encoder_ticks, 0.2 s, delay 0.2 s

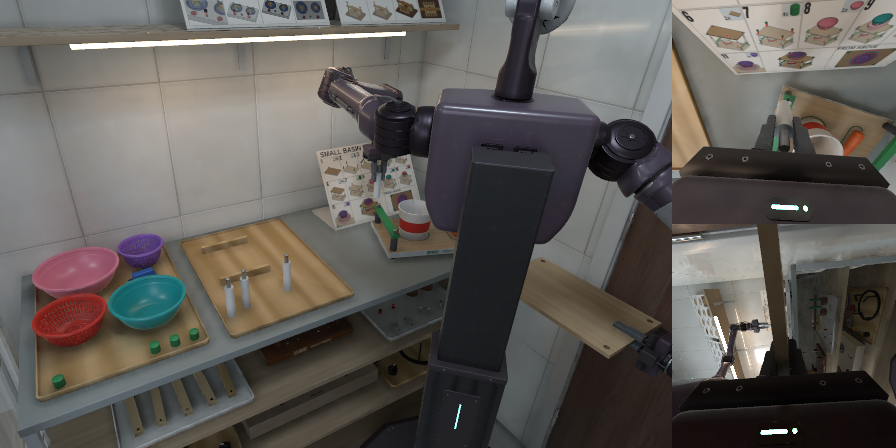R joints -48 46 -14 62 18 89 -56, 150 -388 43, 70 71 0, 0 0 -100, 12. L joints 100 44 -116 73 -74 12 -23, 563 330 212, 0 0 -100, 61 -79 -1, 23. Torso joints 855. Base. Camera -909 110 823, 85 21 -48, 26 -97 2
1501,2573,1884,2751,2251,3066,1410,12,3187,2549,732,2883,1203,2185,1790,23,855,0,0,2048

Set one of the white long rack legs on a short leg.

1510,2564,1887,2739,2247,3086,1411,0,3163,2526,736,2865,1221,2181,1800,0,856,0,0,2048
